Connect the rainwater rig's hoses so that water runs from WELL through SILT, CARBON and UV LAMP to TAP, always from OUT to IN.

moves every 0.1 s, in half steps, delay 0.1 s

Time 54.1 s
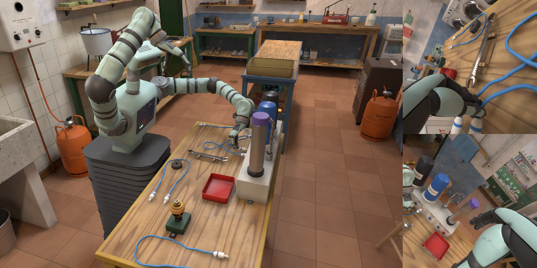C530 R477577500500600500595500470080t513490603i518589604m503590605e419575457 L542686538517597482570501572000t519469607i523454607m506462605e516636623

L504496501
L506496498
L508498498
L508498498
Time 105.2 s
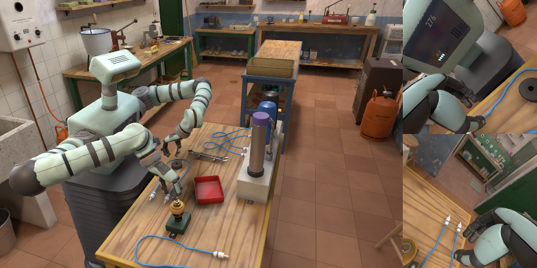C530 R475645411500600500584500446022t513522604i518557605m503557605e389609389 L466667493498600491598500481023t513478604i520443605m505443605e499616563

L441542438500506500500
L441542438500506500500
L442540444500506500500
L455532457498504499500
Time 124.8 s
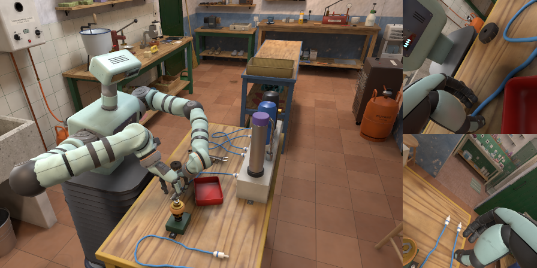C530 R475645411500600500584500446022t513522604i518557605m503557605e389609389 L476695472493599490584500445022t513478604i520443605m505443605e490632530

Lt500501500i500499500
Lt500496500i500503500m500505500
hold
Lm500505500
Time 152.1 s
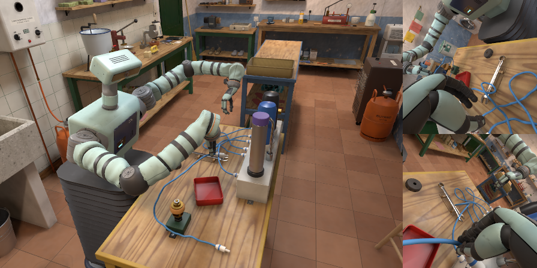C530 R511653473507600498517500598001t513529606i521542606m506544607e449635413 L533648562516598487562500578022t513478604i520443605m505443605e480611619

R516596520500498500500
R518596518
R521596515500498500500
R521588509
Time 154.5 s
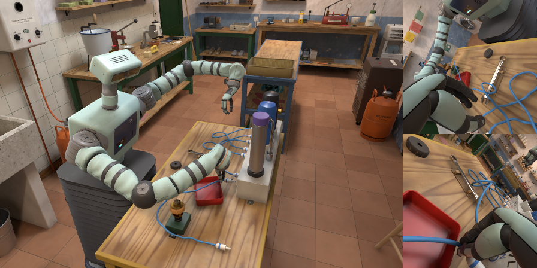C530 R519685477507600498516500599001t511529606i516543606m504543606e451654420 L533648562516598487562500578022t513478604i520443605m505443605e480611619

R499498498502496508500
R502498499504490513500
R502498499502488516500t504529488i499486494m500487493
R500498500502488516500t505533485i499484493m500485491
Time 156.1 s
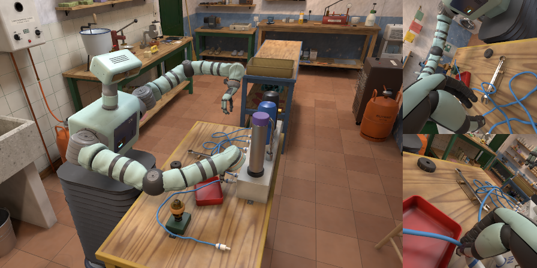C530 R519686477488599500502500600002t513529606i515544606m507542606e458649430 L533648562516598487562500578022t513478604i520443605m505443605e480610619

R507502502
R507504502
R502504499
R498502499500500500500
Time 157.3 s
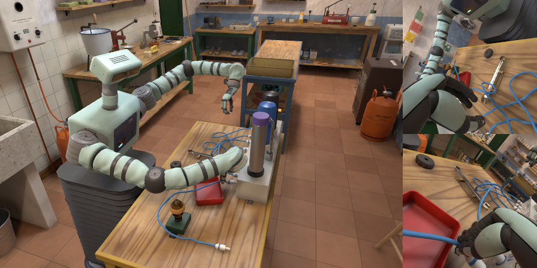C530 R521687478488599500502500600001t515528607i522540605m507543607e459649433 L533648562516598487562500578022t513478604i520443605m505443605e480610619

Ri494490495
hold
R495496497
R493494491m497486492
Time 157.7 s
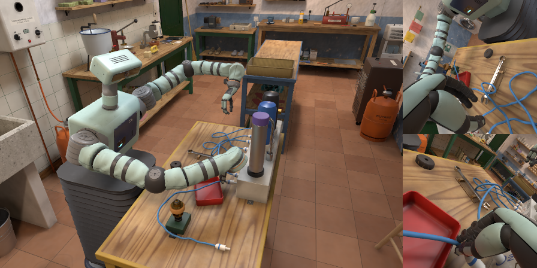C530 R521687477488599500502500600001t515528606i523541605m507543607e459649433 L533648562516598487562500578022t513478604i520443605m505443605e480610619

R492492486
R491494482
R493498483
R495498491
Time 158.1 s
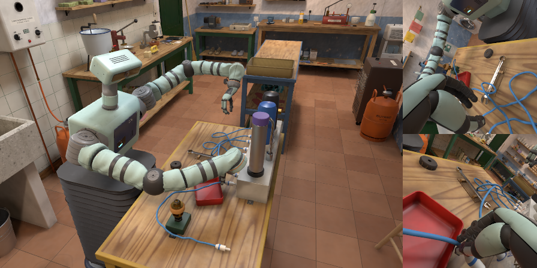C530 R520687474488599500502500600001t515528606i523541605m506543607e458649430 L533648562516598487562500578022t513478604i520443605m505443605e480610619

hold
hold
R497492503
R497490503
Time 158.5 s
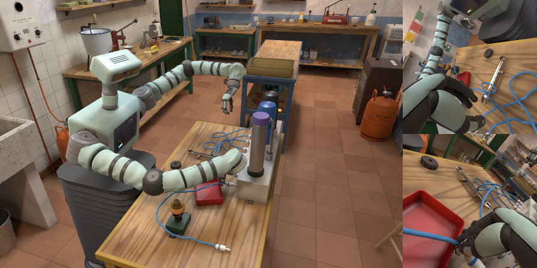C530 R520687474488599500502500600001t515528606i523541605m506543607e458649430 L533648562516598487562500578022t513478604i520443605m505443605e480610619

R499492502
hold
hold
hold
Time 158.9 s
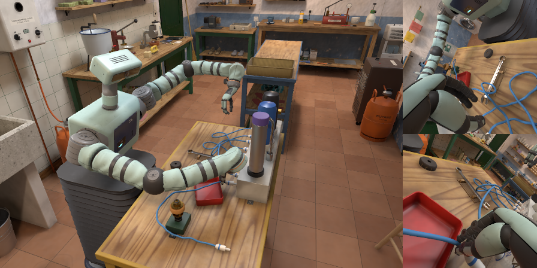C530 R520686475488599500502500600001t515528606i523541605m506543607e458649431 L533648562516598487562500578022t513478604i520443605m505443605e480610619

R495494497
R495490497
R499492496
R501496496
R501498498
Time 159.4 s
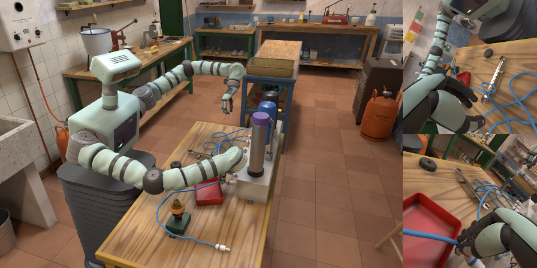C530 R521685474488599500502500600001t515528606i523541605m506543607e459648431 L533648562516598487562500578022t513478604i520443605m505443605e480610619

R504496499
R504498499499500496500
R501500502499500490500
R501500502500500485500
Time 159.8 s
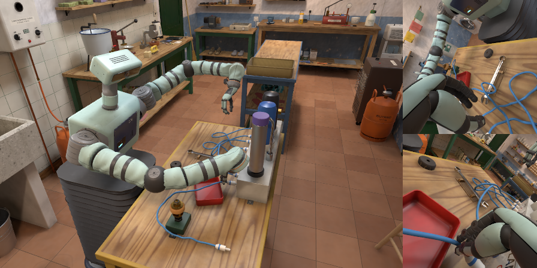C530 R522685474489599500502500600001t515528606i523541605m506543607e459648432 L533648562516598487562500578022t513478604i520443605m505443605e480610619

R501500502500498484500t501533486i493487494m497484491
R501502502500498484500t502537483i492485493m497482489
R502502501499500482500t503540479i491483491m496481487
R504500499500500479500t504543476i491480490m496479486
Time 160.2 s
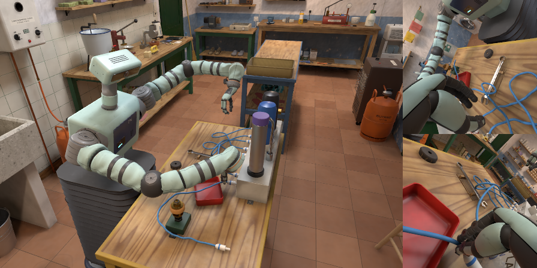C530 R523686475502600500501500600001t514529606i522542606m506543607e456652427 L533648562516598487562500578022t513478604i520443605m505443605e480611619

R505498496500498479500t505546472i490478488m496477484e489508482
R507500494500498485500t505547470m495476483
R510500491
R514500490
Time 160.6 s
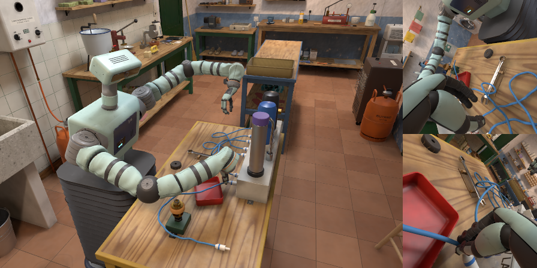C530 R524686475513599500500500600000t514529606i522541605m506543607e455653425 L533648562516598487562500578022t513478604i520443605m505443605e480611619

R516500491
R523500487
R528502482t505547470
R521502486
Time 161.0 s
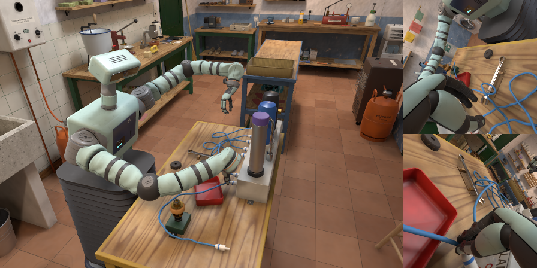C530 R526686475513599500500500600000t515530606i522542605m507543607e456652427 L533648562516598487562500578022t513478604i520443605m505443605e480611619

hold
R506500492
R493500498
R488498501499502502500t505547470
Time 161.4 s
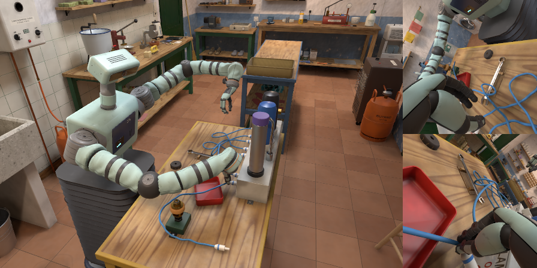C530 R526686475513599500500500600000t515530606i522542605m507544607e456653426 L533648562516598487562500578022t513478604i520443605m505443605e481611619

R486496502
R492496500
R498496499501498496500
hold
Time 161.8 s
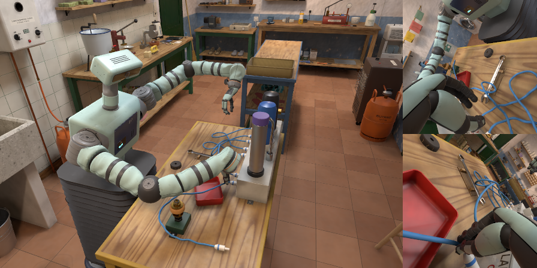C530 R525687475512599500501500600000t514530606i521542605m506543607e455652425 L534648562516598487562500579022t513478604i520443605m505443605e480611619

Rt504542477i491481490m496479486
R499498498t502536483i493484492m497482489
Rt501528489i494488495m497486492
Rt501530487i494487494m497485491
Rt502535484i493486493m497483489
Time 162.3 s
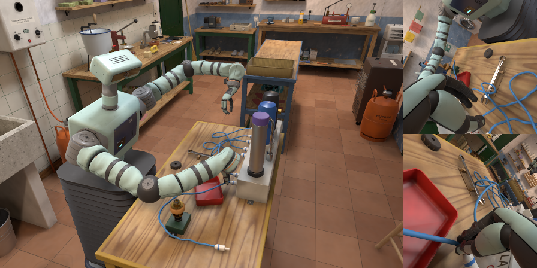C530 R525686475513599500500500600000t515529607i523541605m507543608e455653425 L533648562516598487562500578022t513478604i520443605m505443605e480611619

Rt501531487i493488494m496485491
Rt500522492i496493497m498491494
Rt499505497i499506500m499504497
Rt498493498i499514501m499513498
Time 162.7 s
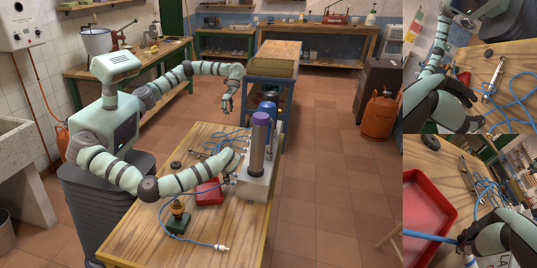C530 R525686475513599500500500600001t515530606i523543606m507544607e455653425 L533648562516598487562500578022t513478604i520443605m505443605e480611619

R496496499t498491498i498515500m499513498
Rt498490498i499512499m499511500
Rt499494499i499504499m499504500
Rt500498500
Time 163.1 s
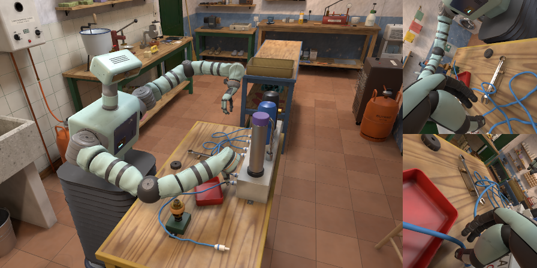C530 R525686475514599500500500600023t513522604i521558605m506557605e455653425 L533648562516598487562500578022t513478604i520443605m505443605e480611619

hold
Rt500501501i500499500
R496494499
R494478500
R487460499
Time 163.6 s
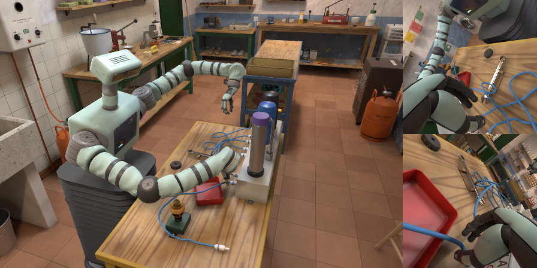C530 R525685475514599500500500600022t513522605i520557605m505557605e455652425 L533648562516598487562500578022t513478604i520443605m505443605e480611619

R461452501499498498500
R434454500501496496500
R414468497500494494500
R405482496500492494500
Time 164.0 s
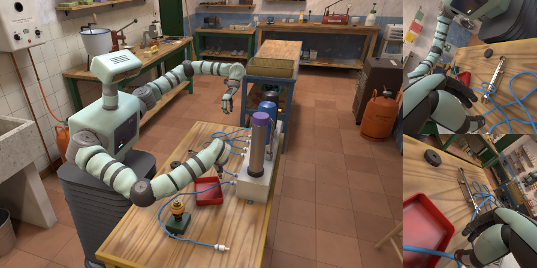C530 R513676475517598500498500600022t513522605i520557605m505557605e448650414 L533648562516598487562500578022t513478604i520443605m505443605e480611619

R403494496501490496500
R404502498501490498500
R406514498501492496500
R412528498501492496500
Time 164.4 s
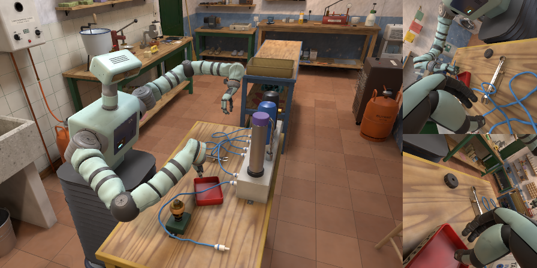C530 R492677474522598501491500600022t513522605i520557605m505557605e436654403 L533648562516598487562500578022t513478604i520443605m505443605e480611619

R435552498501492498500
R460568499501494498500
R484560500
R498538501
